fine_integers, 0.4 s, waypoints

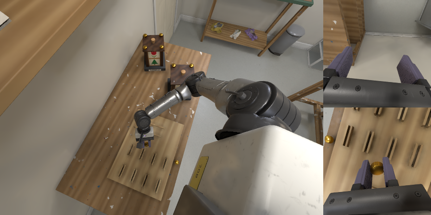R 297 -76 103, -34 51 -79, 83 56 0, 25. L 279 518 287, 0 0 -100, 0 100 0, 94. Base. Head -62 68. Camera 186 -50 857, 17 -33 -93, -89 -46 0
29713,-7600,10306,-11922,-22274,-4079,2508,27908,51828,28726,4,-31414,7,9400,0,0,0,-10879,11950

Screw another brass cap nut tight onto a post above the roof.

28966,-14861,13502,-6802,-25086,-1960,0,27897,51841,28734,5,-31414,2,9400,-4,-10,0,-10876,11947
